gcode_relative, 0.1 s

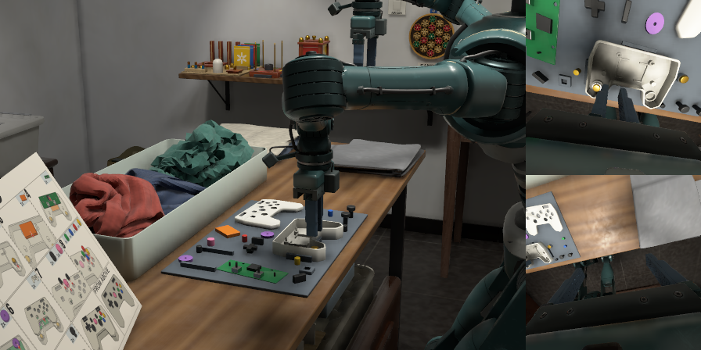R 378 -261 1130, 0 0 -100, 0 -100 0, 110. L 360 170 885, -2 0 -100, 0 -100 0, 19. Base. Camera -34 1413 1381, 36 -89 -29, -93 -37 -1

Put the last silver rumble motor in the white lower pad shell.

T2 G91 G1 X6.8 Y-20.2 Z-0.2
